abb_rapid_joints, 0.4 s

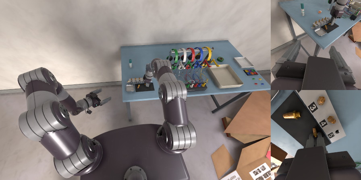R joints 5 67 22 53 0 38 -66, 565 -232 15, 1 0 -100, 87 -50 1, 12. L joints 22 39 38 107 -71 -65 -7, 444 137 149, 56 -69 -45, -79 -62 -3, 94. Torso joints 775. Camera 12 -12 838, 53 -10 -84, -18 -98 0
T_ROB_R: MoveAbsJ [5.0,66.9,21.7,52.8,0.3,37.7,-65.5], vmax, fine, tool0;
T_ROB_R: g_MoveTo 12.5;
T_ROB_L: MoveAbsJ [21.9,39.0,38.5,106.9,-70.8,-64.8,-6.6], vmax, fine, tool0;
T_ROB_L: g_MoveTo 94.0;
Set_torso [775.4];

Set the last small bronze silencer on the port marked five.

T_ROB_R: MoveAbsJ [4.9,66.1,21.8,53.3,-0.4,38.0,-72.6], vmax, fine, tool0;
T_ROB_R: g_MoveTo 6.9;
